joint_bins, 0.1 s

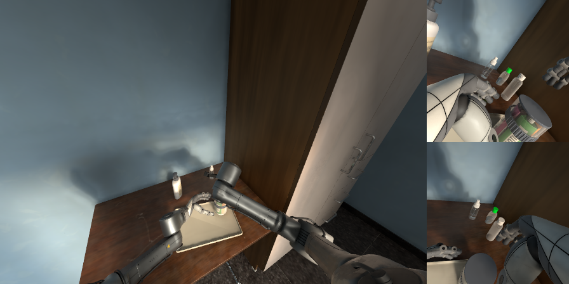R joints 26 34 -32 117 9 -104 81, 621 -263 177, 8 11 -99, 78 -62 0, 96, tips 10 -5 134, 25 106 136, 7 109 136, -11 107 131. L joints 39 9 -66 57 -10 7 127, 640 -200 67, -16 -92 -35, -99 17 1, 96, tips 10 5 134, 25 -107 135, 6 -107 135, -11 -108 131. Torso joints 787. Base. Camera 142 -32 742, 82 -30 -48, -35 -94 0

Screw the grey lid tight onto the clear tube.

113 132 144 144 133 139 130 234 128 128 128 128 128 128 128 128 128 128 128 128 130 140 126 139 130 127 133 236 128 128 128 128 128 128 128 128 128 128 128 128 128 128 128 128
